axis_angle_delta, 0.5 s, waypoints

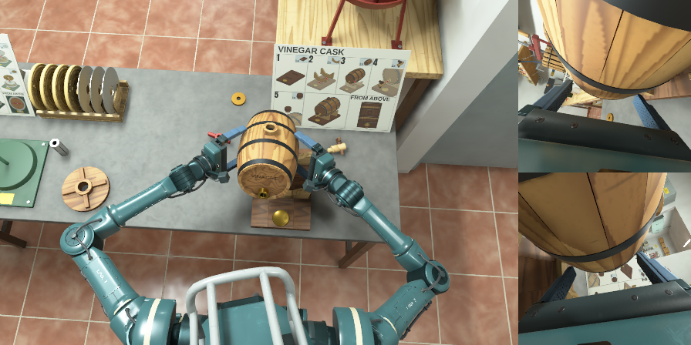R 583 -95 211, 69 66 -28, 38 -1 92, 110. L 593 69 212, 65 -70 -30, -38 4 -92, 110. Base. Camera 66 -12 1377, 35 2 -93, 5 -100 0

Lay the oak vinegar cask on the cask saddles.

right position: 0.5 -3.3 -0.7; rotation: -0.03 -0.99 0.15 20.5
left position: -0.1 -5.6 -0.9; rotation: -0.12 -0.99 -0.03 20.4; gripper: 11.0
base: 0.0 0.0 0.0
